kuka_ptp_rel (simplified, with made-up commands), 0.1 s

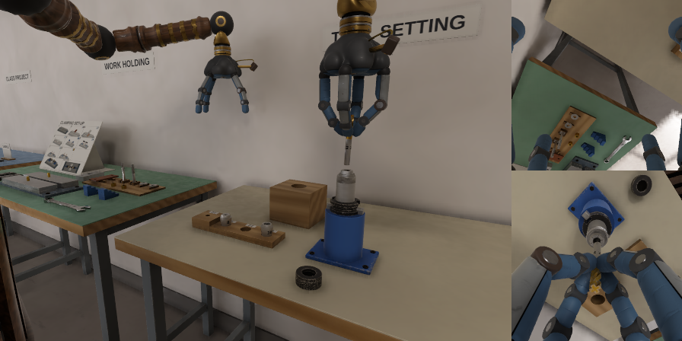R joints 57 85 -88 128 88 -94 -33, 538 -216 289, 0 0 -100, -24 97 0, 5, tips 0 -13 177, 12 0 176, 0 12 176, -13 0 176. L joints 59 86 -81 104 88 -99 135, 671 344 329, 0 0 -100, 0 -100 0, 195, tips 0 110 179, 110 0 179, 0 -110 179, -110 0 179. Torso joints 398. Camera -45 -514 336, 70 68 -21, 70 -72 -1

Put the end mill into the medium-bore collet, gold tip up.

R: PTP_REL {A1 0.04, A2 -0.22, A3 -0.31, A4 0.00, A5 -0.37, A6 0.11, A7 -0.04}
R: GRIP(0.0)
